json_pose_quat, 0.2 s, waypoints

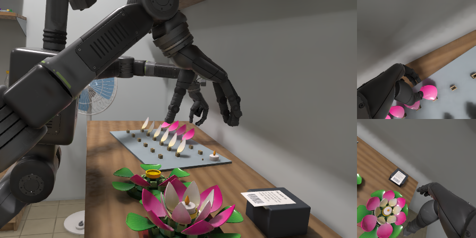R 329 -462 302, 0 0 -100, 100 0 0, 96, tips 15 -12 123, 21 106 124, 4 106 125, -13 107 122, -28 104 102. L 589 358 110, -33 -8 -94, -92 -20 34, 22, tips 15 -28 125, 24 -65 126, 6 -65 126, -10 -40 66, -21 -39 60. Base. Camera 129 -1041 425, 26 94 -21, 97 -25 6
{"right": {"position": [0.329, -0.462, 0.302], "rotation": [0.001, -0.707, -0.707, 0.001], "gripper": 0.096, "thumb": [0.015, -0.012, 0.123], "index": [0.021, 0.106, 0.124], "middle": [0.004, 0.106, 0.125], "ring": [-0.013, 0.107, 0.122], "little": [-0.028, 0.104, 0.102]}, "left": {"position": [0.589, 0.358, 0.110], "rotation": [0.137, 0.768, -0.616, -0.107], "gripper": 0.022, "thumb": [0.015, -0.028, 0.125], "index": [0.024, -0.065, 0.126], "middle": [0.006, -0.065, 0.126], "ring": [-0.010, -0.040, 0.066], "little": [-0.021, -0.039, 0.060]}, "base": [0.000, 0.000, 0.000]}

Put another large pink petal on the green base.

{"left": {"position": [0.587, 0.356, 0.093], "rotation": [0.136, 0.764, -0.621, -0.110], "little": [-0.021, -0.039, 0.059]}}
